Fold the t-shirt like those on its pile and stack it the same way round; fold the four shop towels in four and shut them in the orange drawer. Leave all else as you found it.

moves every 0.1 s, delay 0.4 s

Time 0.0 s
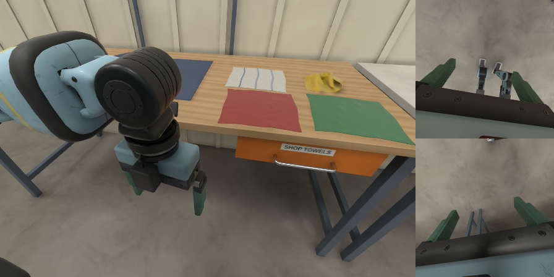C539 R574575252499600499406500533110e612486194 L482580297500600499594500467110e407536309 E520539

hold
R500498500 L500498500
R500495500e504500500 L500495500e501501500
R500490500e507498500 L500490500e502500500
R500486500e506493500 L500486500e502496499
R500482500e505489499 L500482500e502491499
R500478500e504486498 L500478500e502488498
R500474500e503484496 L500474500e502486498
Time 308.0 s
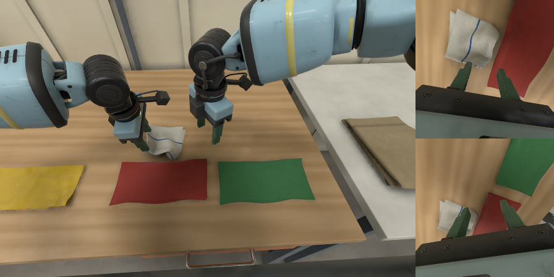C550 R498600331495600498553501415060e566519300 L457607331506599516507515401050e390539281 E497550

R477511507499517502500 L491501506495500499500
R481508506499514502500 L491501506496500499500
R486506505500509501500 L494502505497501499500
R493503502501505500500 L497501503
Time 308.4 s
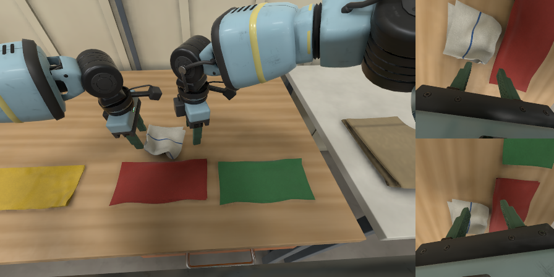C550 R488604335492600498528501404060e556523301 L452608333508599507506507400050e389540281 E497550

R498501500
hold
hold
hold
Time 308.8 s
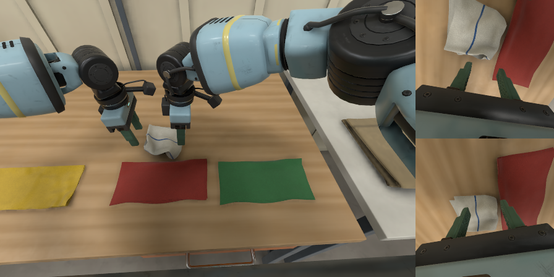C550 R479608337490600499507500400060e547528301 L449608336510600501506501400050e390541281 E497550

B497498500
B491493500
B484488500
B478483500
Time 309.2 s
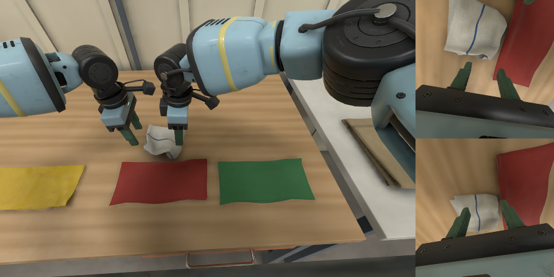C550 R479608337490600500506500400060e547528300 L449608336510600501505500400050e390541281 E497550

B473479500
B468476501
B463472501
B459469500
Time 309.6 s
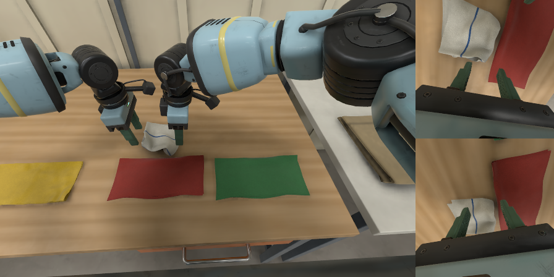C550 R479609337490600500506500400060e546528301 L449608336510599501505500400050e389541282 E497550

B456467500
B454465500
B453464501
B452463501
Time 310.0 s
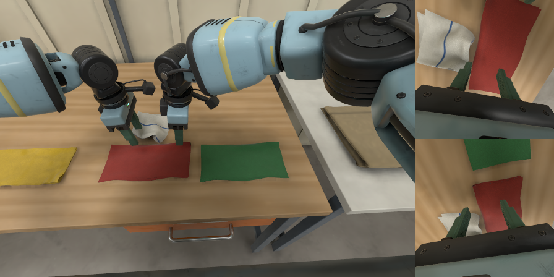C550 R479609337490600500506500400060e545528302 L449609336510599501505500400050e388541283 E497550

B452463501
B452464500
B454466500
B457468500
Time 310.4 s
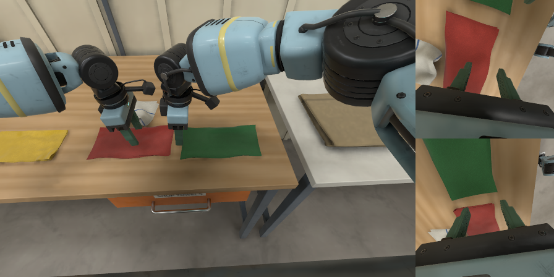C550 R479608337490600500506500400060e545528303 L449608336510600501506500400050e388541284 E497550

B461470501
B465473501
B470476500
B475481500
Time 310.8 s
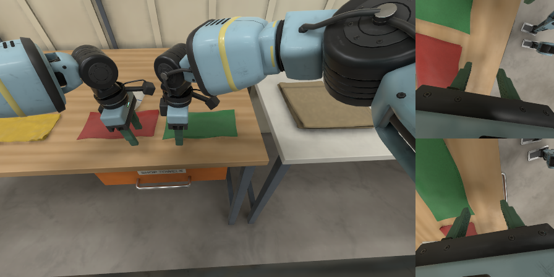C550 R478608337490600500506500400060e545528303 L449608336510600501506500400050e388541284 E497550

B480485500
B486490500
B492494500
hold
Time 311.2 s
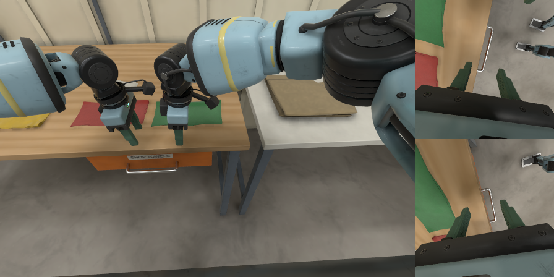C550 R478608338490600500506501400060e545528302 L449608336510600501506501400050e388541283 E497550

L499501501
hold
hold
hold
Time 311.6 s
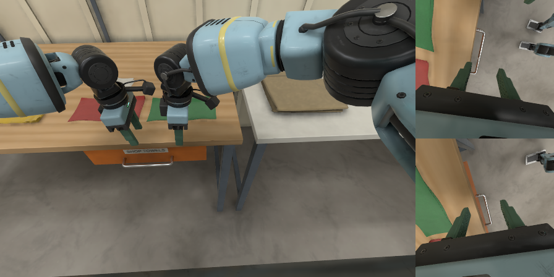C550 R478608337490600500506501400060e546528301 L449608336510600501506501400050e389541282 E497550

hold
hold
R503500500500497500500 L499504497503500501494
R506499500500493500500 L498507493506500502500
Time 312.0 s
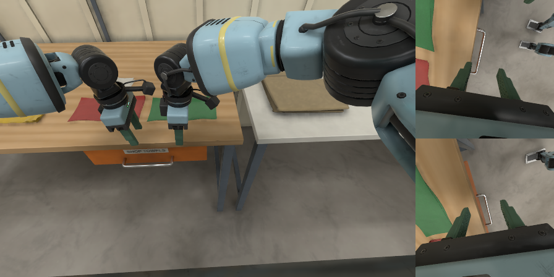C550 R479608337490600500506500400060e547528300 L449608336510600501506500400050e390541281 E497550

R510498501501489499500 L498511488509499502500
R512498501501485499500 L497514485512499502500
R514499501500484499500 L497516484513500503500
R514499500500485499500 L497515486513499503500
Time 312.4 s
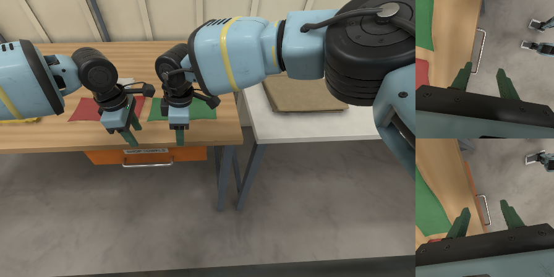C550 R480608337490600500509500400060e547528300 L448610335509600504506504400044e389541281 E497550

R514499500501485499500 L498515487513499503500
R514498501501484499500 L498514488513500503500
R513498501500484499500 L497514490513500503500
R513498501500485499500 L497514493513499503500
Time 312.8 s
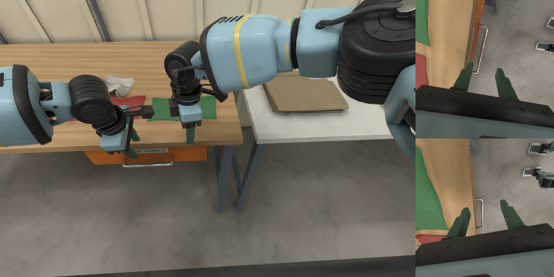C550 R485608338492600499530501405060e552527301 L447616328505598522506521402044e383543276 E497550

R514499501501485499500 L498515495514499503500e499512498
R514499501501484499500 L498514497514499503496
R514498501500484499500 L498513500513500502500
R514498501500484499500 L498514502513500502500
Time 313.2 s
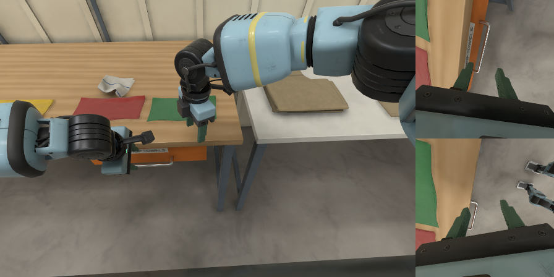C550 R491607338493600498552502415060e557527302 L446622323501591541505540409044e379547272 E497550

R513499501501485499500 L498514503513500502500
R513499501501485499500 L499513503513500501500
R514498501500484499500 L499513503513500500500
R514498501500484499500 L499514502513500501500
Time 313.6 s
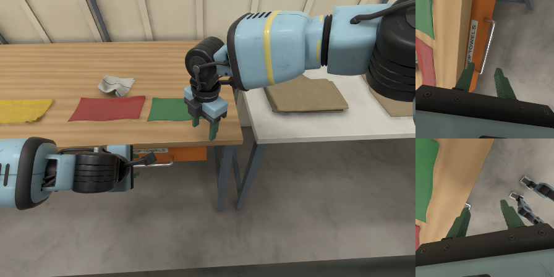C550 R497606339495600498571502430060e562527302 L445628323497581558505558419040e379553271 E497550

R514499501501485499500 L499513502513500501500
R514499501501485499500 L499513503513500501500
R513498501501485499500 L499513503513500501500
R513498501500484499500 L499513503513500501500e507517499
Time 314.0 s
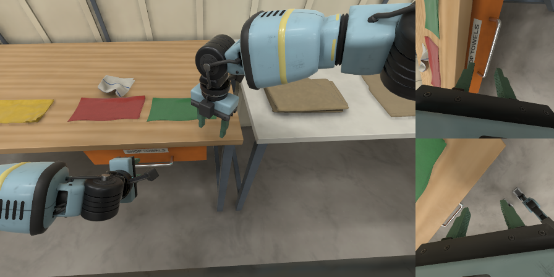C550 R503605339496600498586502449060e567527302 L445634324496568573504573432040e379562270 E497550

R514498501500484499500 L500512503513501500500e508517500
R514499501501485499500 L500512504513500501500
R513499501501485499500 L500513504513500501500
R513497502501485499500 L499511504512500501500
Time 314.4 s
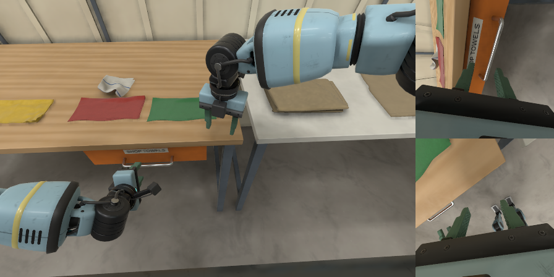C550 R509605340498600499596502471060e572527302 L445640325495553585503585447040e381571268 E497550

R511498501500488499500 L499510502510500500500
R508499500500492499500 L500507502507500500500
R504500500500495500500 L500504501
L500501501501500500500
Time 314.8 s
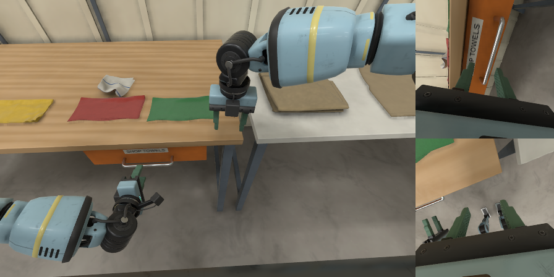C550 R515604340499600500600501494060e577526301 L444645327495535593502594465040e385579268 E497550

hold
hold
L499500500500500500497
L499501501
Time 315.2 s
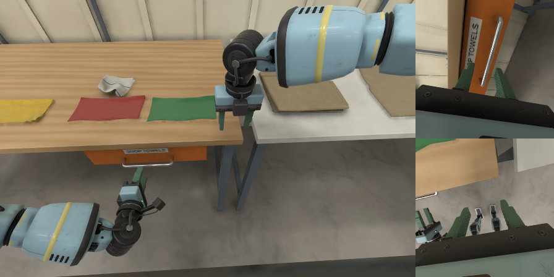C550 R518603340500600500600500506060e580526300 L444648327495527596502596473040e388584267 E497550

L499503503
L500504505
L500504505
L499503504
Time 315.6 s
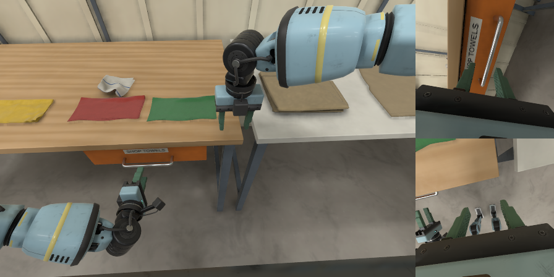C550 R518603340500600500600500506060e580526300 L444648327495527596502596473038e388584267 E497550

L499503504
L499503504
L500504504
L500503505
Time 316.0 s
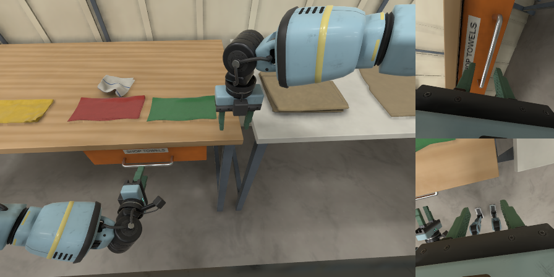C550 R518603340500600500600500506060e580526300 L444649329495527596502596473037e389585268 E497550

L500503505
L499503505500500501500
L499503505e503498503
L499502505e503498503
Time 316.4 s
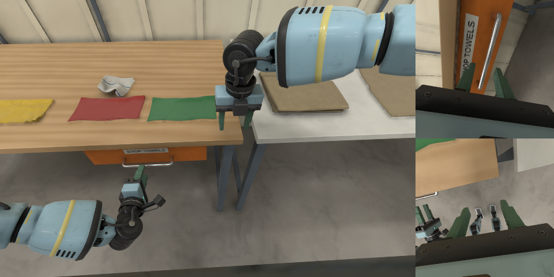C550 R518603340500600500600500506060e580526300 L444651331495527596502596473037e390585268 E497550

L500502505e502499502
L500503504e502500502
L500502505
L500502505
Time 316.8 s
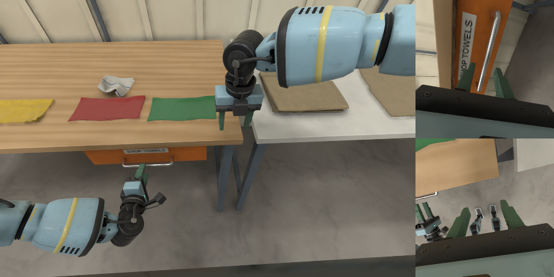C550 R518603340500600500600500506060e580526300 L443652333494527596501596473037e391585269 E497550

L500502505
L499502505
L499502506
L500502506
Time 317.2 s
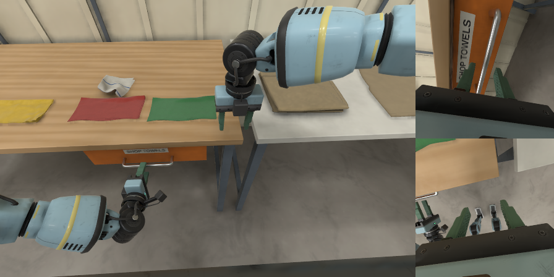C550 R518604341500600500600500506060e580526300 L443653336495527596501596473037e392585270 E497550

L500501505
L500501505
L500501506
L500501506
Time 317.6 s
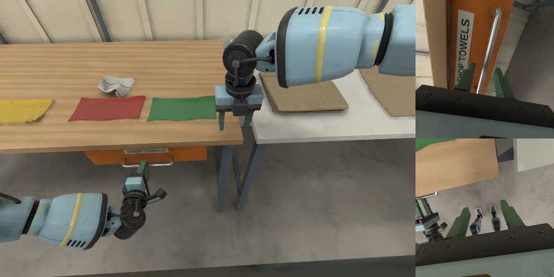C550 R518604341500600500600500506060e580526300 L443654338494527596501596473037e393586270 E497550

L500501505
L499501505
L499500504
hold
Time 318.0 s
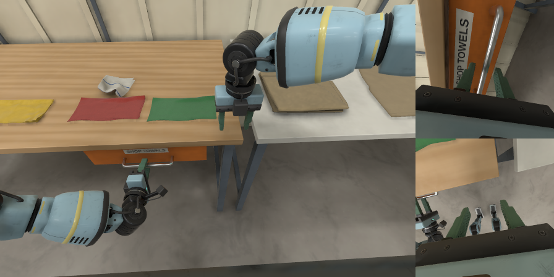C550 R518604341500600500600500506060e580526300 L443655341494527596501596473037e394586271 E497550

L500500501
hold
hold
L500500499500501500486
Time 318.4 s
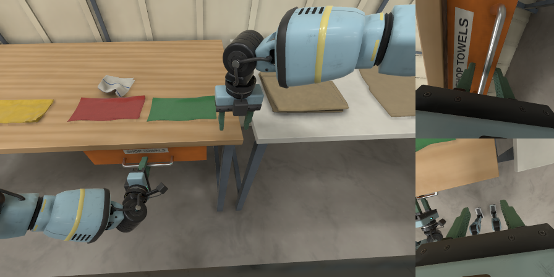C550 R518604341500600500600500506060e580526300 L443655343494527596501596473037e394586271 E497550

hold
L500500500500500500500
hold
L500500500500500500490
hold
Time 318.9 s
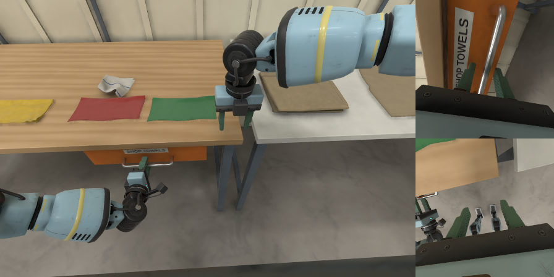C550 R518604341500600500600500506060e580526300 L443655343495527596501596473030e394586271 E497550

L500500500
hold
L500500500500500500486
hold
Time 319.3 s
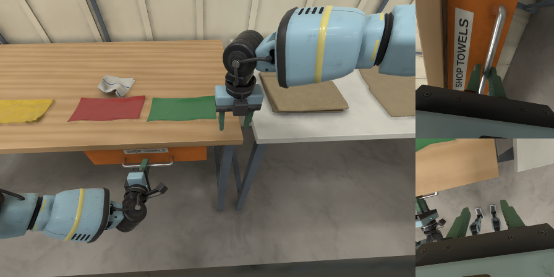C550 R518604341500600500600500506060e580526300 L443655343495527596501596473014e394586271 E497550

hold
hold
hold
hold
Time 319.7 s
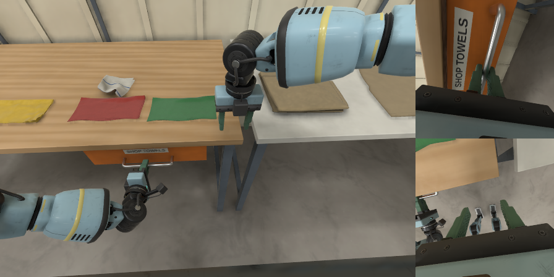C550 R518604341500600500600500506060e580526300 L443655343495527596501596473012e394586271 E497550

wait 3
L500499498
L500500495
L501500491
L501500487
L501500484
L501500483
L501500481
L501500479
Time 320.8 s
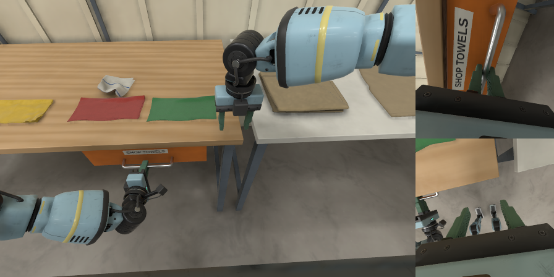C550 R518604340500600500600500506060e580526300 L443655341495527596501596473012e394586270 E497550

L501500479
L501500479
L501500479
L501500479
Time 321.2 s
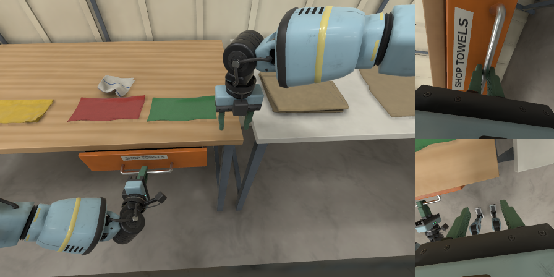C550 R518604340500600500600500506060e580526300 L443655334495527596501596473012e392587268 E497550

L501500479
L501500478
L501501479
L501501479
